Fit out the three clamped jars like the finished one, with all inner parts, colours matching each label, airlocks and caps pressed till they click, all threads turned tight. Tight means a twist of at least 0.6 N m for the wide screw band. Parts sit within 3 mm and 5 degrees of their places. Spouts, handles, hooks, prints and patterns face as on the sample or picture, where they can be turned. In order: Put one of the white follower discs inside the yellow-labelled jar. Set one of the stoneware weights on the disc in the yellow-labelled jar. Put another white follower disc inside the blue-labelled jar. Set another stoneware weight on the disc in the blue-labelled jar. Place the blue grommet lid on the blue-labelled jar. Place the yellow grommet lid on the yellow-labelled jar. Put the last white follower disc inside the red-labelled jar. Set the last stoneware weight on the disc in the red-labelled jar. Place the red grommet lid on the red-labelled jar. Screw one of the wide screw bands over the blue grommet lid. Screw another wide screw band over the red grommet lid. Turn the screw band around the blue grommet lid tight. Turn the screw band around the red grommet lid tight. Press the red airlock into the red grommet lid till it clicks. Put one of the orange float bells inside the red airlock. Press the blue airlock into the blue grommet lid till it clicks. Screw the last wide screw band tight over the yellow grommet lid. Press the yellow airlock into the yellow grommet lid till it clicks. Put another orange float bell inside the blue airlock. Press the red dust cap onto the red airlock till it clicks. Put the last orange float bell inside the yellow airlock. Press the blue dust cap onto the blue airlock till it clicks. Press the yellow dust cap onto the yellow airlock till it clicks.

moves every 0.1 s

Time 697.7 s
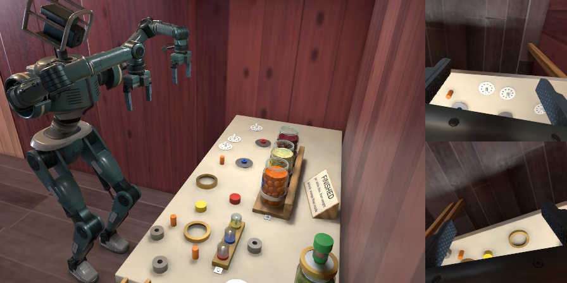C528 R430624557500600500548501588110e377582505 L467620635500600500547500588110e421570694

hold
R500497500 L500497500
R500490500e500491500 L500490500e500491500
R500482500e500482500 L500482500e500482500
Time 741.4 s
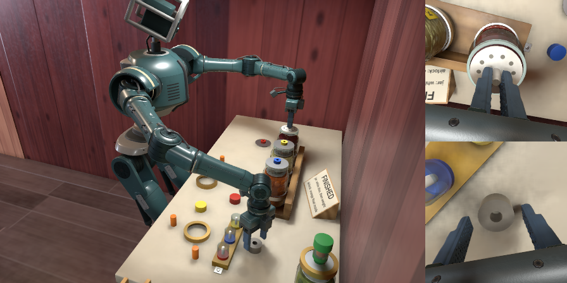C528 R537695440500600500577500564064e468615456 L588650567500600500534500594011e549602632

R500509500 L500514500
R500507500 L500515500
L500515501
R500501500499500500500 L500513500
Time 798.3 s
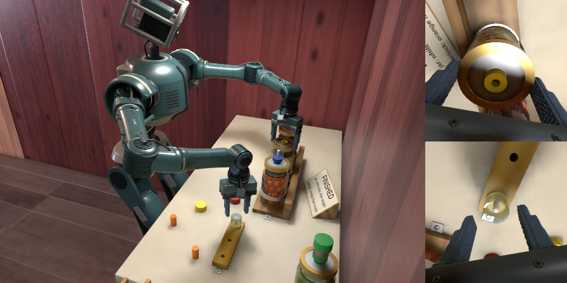C528 R524681460500600500403500476054e456610431 L575654532500600500435500576089e550603603

L500502500500555500500
L500502500500556500500e500498501
L500502500500556500500
L500502500500555500500
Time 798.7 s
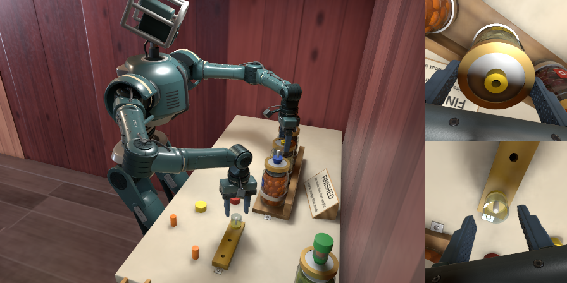C528 R524681460500600500403500477054e456610431 L575654532500600500509500600089e550603603

L500502500500555500500
L500503500500555500500e500500500
L500503500500555500500
L500503500500556500500
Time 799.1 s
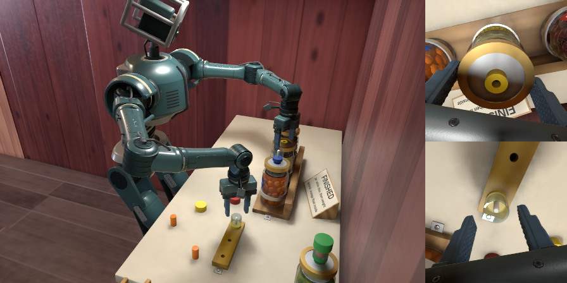C528 R524681460500600500403500477054e456610431 L575654532500600500578500563089e550603603

L500503500500555500500e500500501
L500503500500555500500
L500503500500555500500
L500503500500555500500e500500501
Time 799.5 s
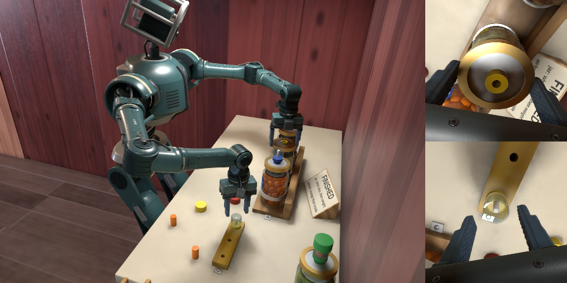C528 R524681460500600500403500476054e456610431 L575654532500600500599500488089e550603603

L500503500501556500500
L500503500501555500500
L500503500500555500500e500499502
L500503500500555500500
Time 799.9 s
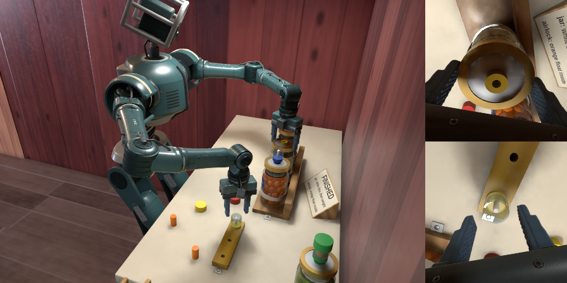C528 R524681460500600500403500476054e456610431 L575654532500600500561500421089e550602603

L500503500500555500500
L500503500500556500500
L500503500500555500500e500500502
L500503500500555500500
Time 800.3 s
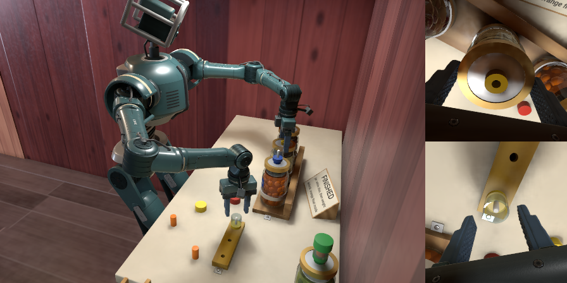C528 R524681460500600500403500476054e456610431 L575654532500600500486500401089e550602603

L500503500500555500500
L500503500500555500500
L500503500500549500500e500498502
L500503500500541500500
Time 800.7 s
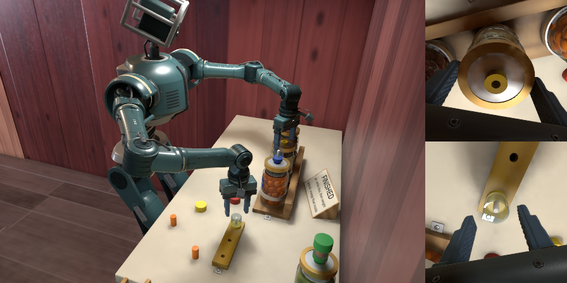C528 R524681460500600500403500477054e456610431 L575655532500600499423500437089e550602603

L500503500500525500500
hold
L500503500500502500500
hold
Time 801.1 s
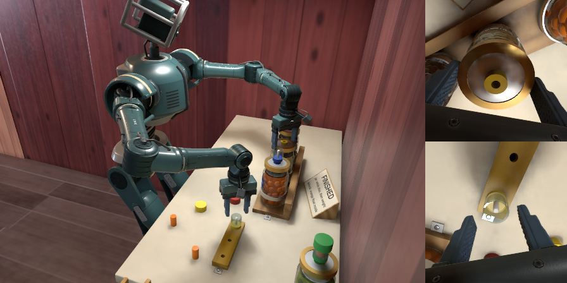C528 R524681460500600500403500477054e456610431 L575655532500600499414500449089e550602603

L500503500500500500510
hold
L500502500500499500500
hold
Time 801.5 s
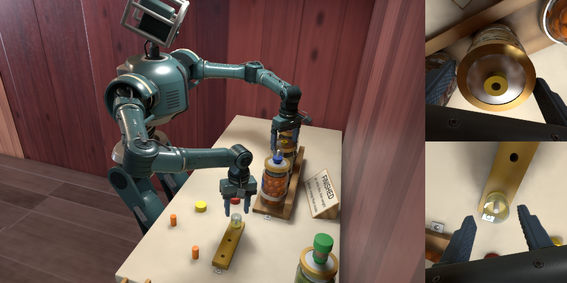C528 R524681460500600500403500477054e456610431 L575656532500600500415500448099e550602603

L500500500500497500500
L500499500500485500500
L500499500500470500500
L500500500500457500500
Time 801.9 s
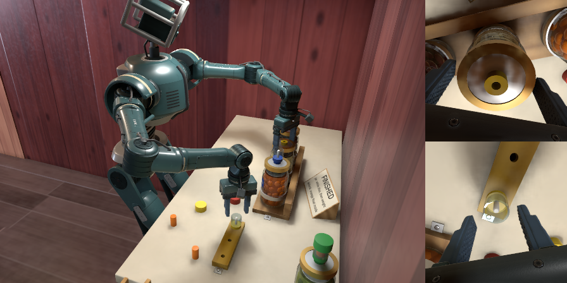C528 R524681460500600500403500477054e456610431 L575655532500600500434500425099e550603603

L500500500500449500500e500499500
L500500500500445500500
L500499500500444500500
L500500500500445500500e500500499
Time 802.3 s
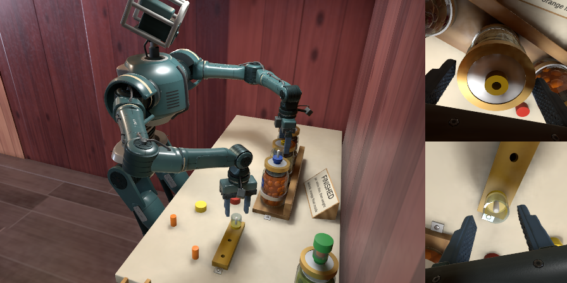C528 R524681460500600500403500476054e456610431 L575655532500600500508500400099e550603603

L500500500500445500500
L500499500500445500500
L500499500500446500500e500498500
L500499500500451500500
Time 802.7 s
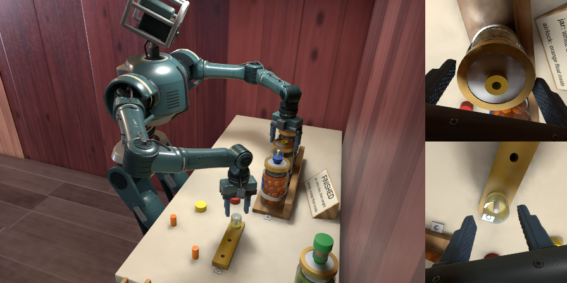C528 R524682460500600500403500476054e456610431 L575655532501600500577500436099e550603603

L500500500500459500500
L500500500500476500500
L500500500500491500500
hold
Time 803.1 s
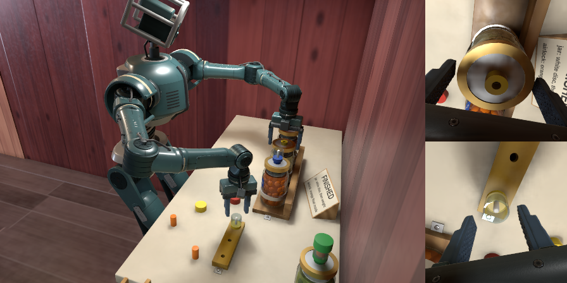C528 R524681460500600500403500477054e456610431 L575655532500600500592500461099e550603603

hold
L500500500500501500481
L500500500500502500500
hold
L500500500500503500500
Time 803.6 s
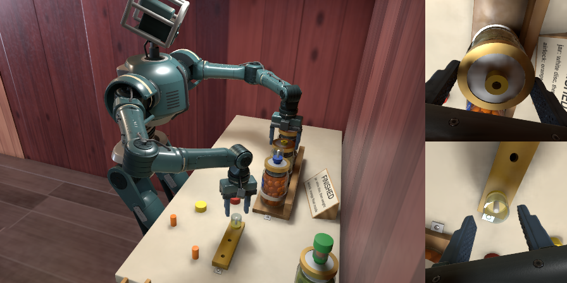C528 R524681460500600500403500477054e456610431 L575655532500600500592500460089e550603603

L500500500500516500500
L500501500500532500500
L500501500500545500500e500499501
L500501500500552500500
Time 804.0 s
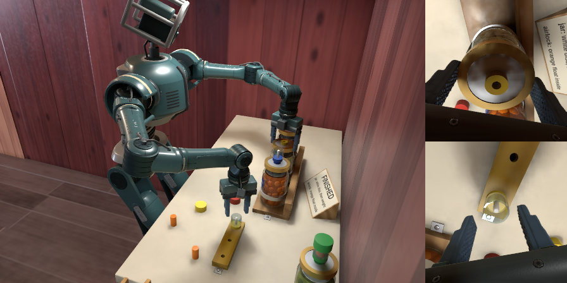C528 R524681460500600500403500477054e456610431 L575655532500600500568500427089e550603603

L500501500500556500500
L500501500500554500500e501497500
L500501500500542500500
L500501500500528500500
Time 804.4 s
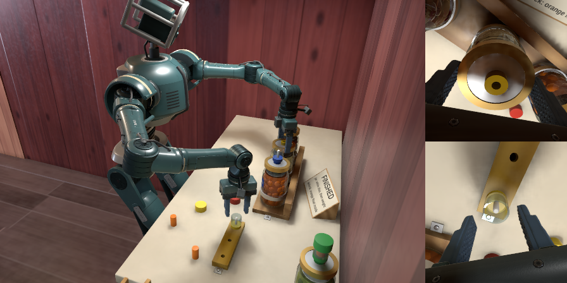C528 R523682460500600500403500476054e456611431 L575655532500600500501500400089e550602603

L500501500500515500500
hold
hold
hold
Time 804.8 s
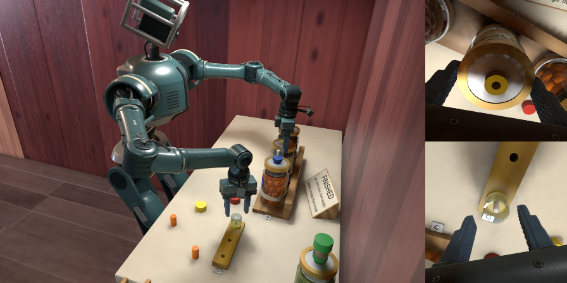C528 R524681460500600500403500477054e456610431 L575655532500600500488500401089e550602603

R500509500 L500501500500511500500
R500518500 L500501500500520500500
R500522500 L500501500500518500500
R500520500 L499501500500512500500
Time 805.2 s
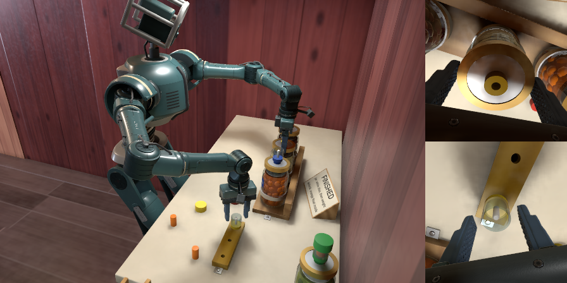C528 R524687460500600500403500476054e457613431 L575655532500600500475500403090e550602603

R500515500 L499500501
R500509500e502500501
R500504500
hold
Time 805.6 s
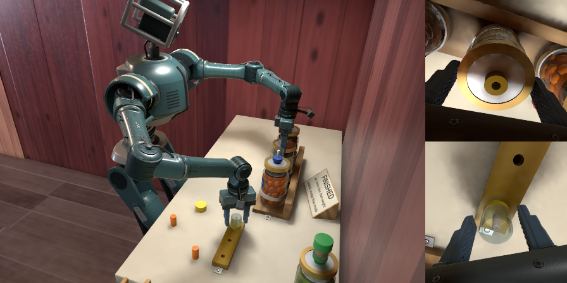C528 R524692460500600500403500476054e458614432 L575655532500600500473500404090e550602603

hold
hold
R500500500500500500472 L500500500500504500520
L500500500500503500500
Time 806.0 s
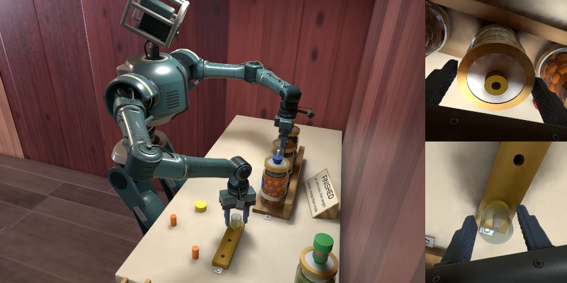C528 R524692460500600500403500476047e458614432 L575655532500600500471500404099e550602603

L500500500
L500499500
L500492500
R500498500 L500483501
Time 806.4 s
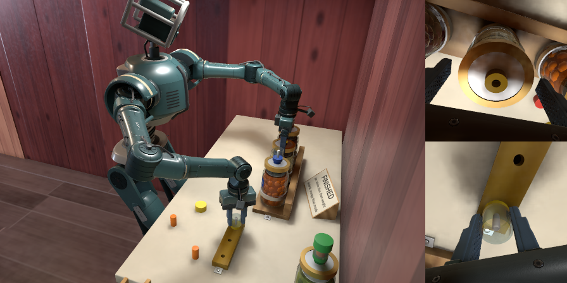C528 R524692460500600500403500476035e458614432 L575653532500600500470500405110e550602603

R500491500 L500475505
R501483501 L500471510
R504474506 L499467522500496500500
R508467511 L498467534500492500500
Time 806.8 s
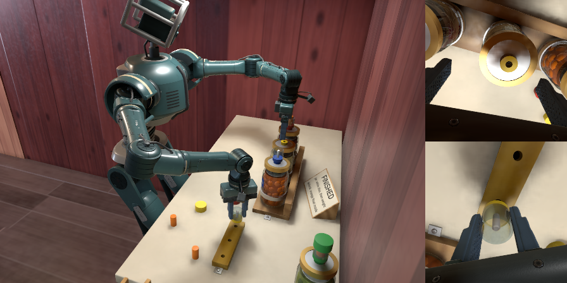C528 R525684461500600500403500477035e457612432 L574640539501600500474500404110e550597608

R513460518 L498472545500489500500
R517457524 L498479551500488501500e496489548
R520456527 L498488554500488501500
R521455527 L497495556501489501500
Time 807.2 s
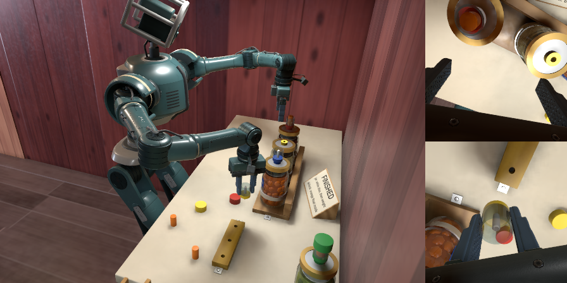C528 R532665472500600500403500477035e465606434 L573633561501600499490499400110e548592628

R520456527e529481513 L497499557501489501500
R520456528e528480515 L497499557500488501500
R521457528e529480518 L497500557500488500500
R521457528e528479520 L497500557501489500500
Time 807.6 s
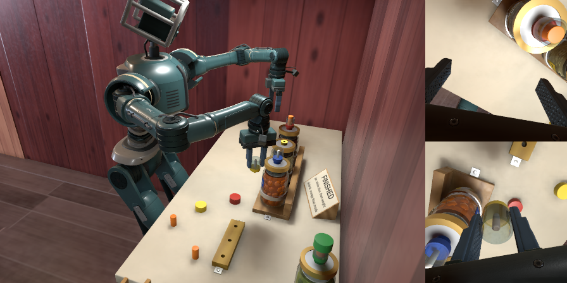C528 R541646484500600500403500477035e477598441 L571632585501600500508500400110e541594649

R521457529 L498500557501489501500
R523459531 L498499556500489501500
R526469535 L497500552500489500500
R529480539 L497500546500489500500
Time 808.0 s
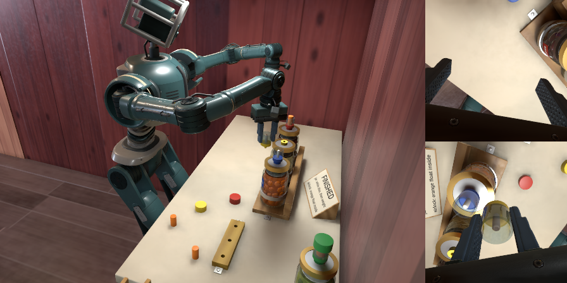C528 R551631498500600500403500477035e489589452 L570632608500600500524499403110e528597666

R531492542500500500500 L499500535501490501500
R533502543 L500500523501492501500
R534511544 L500500511
R533515543 L500500504
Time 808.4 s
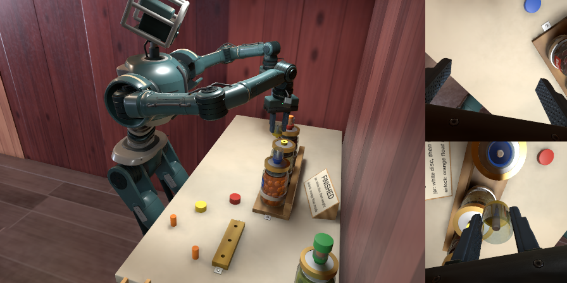C528 R564632517500600500403499477035e502588472 L569632617500600500533500406110e522598672

R529516539
R526515534
R520512525
R514509517
